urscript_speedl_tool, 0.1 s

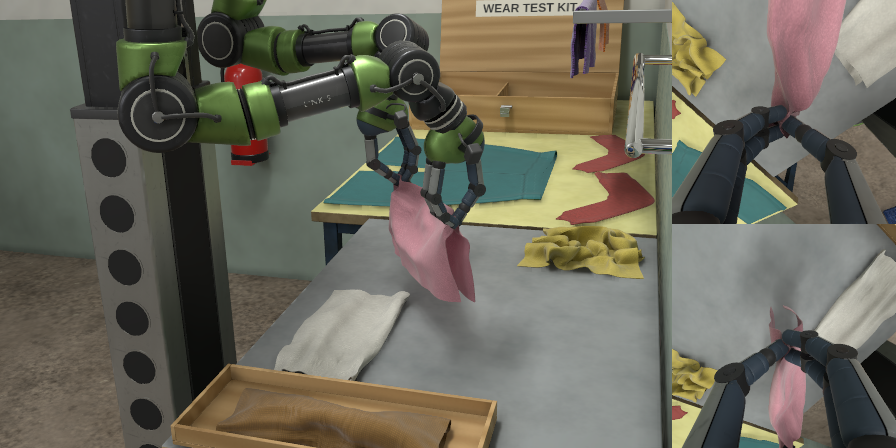R 158 415 1171, 0 100 -1, -95 0 -32, 0, tips 0 -4 145, 12 7 145, -12 7 146. L 91 416 1402, 24 97 1, -92 23 -30, 0, tips 0 7 145, 12 -6 146, -12 -5 146. Base. Camera 1405, -2 34 94, 100 5 0

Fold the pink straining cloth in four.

speedl(in_tool([0.000, 0.000, 0.000, 0.00, 0.00, 0.00]), a=5) # right
rq_move(255) # right
set_thumb([0.000, 0.000, 0.000]) # right
set_index([0.000, 0.000, 0.000]) # right
set_middle([0.000, 0.000, 0.000]) # right
speedl(in_tool([0.000, 0.000, 0.000, 0.00, 0.00, 0.00]), a=5) # left
rq_move(255) # left
set_thumb([0.000, 0.000, 0.000]) # left
set_index([0.000, 0.000, 0.000]) # left
set_middle([0.000, 0.000, 0.000]) # left
set_base([0.000, 0.000, 0.00])
